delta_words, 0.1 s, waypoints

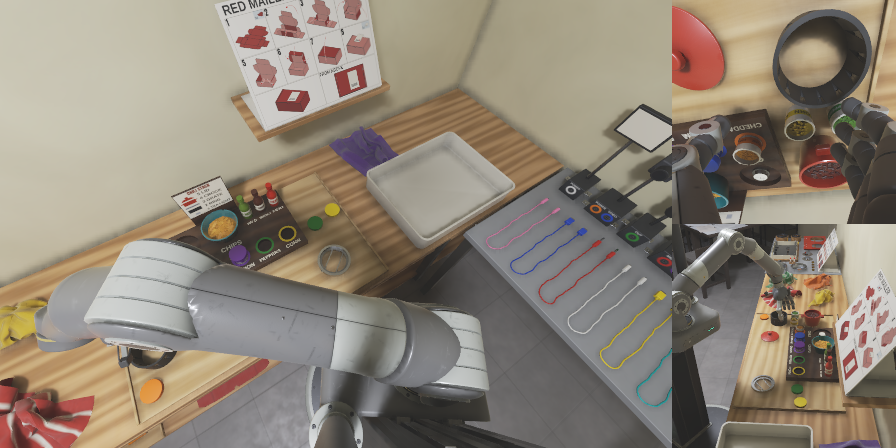R -512 807 162, -6 97 21, -96 0 -29, 122, tips 0 -74 176, 30 72 178, 0 71 178, -30 72 178. Base. Camera 922, 0 86 51, 100 0 0

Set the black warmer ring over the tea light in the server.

R left 19 down 8 near 61 tipnear 1 close 1t500500500i500499499m500500500r500500500 B500500500
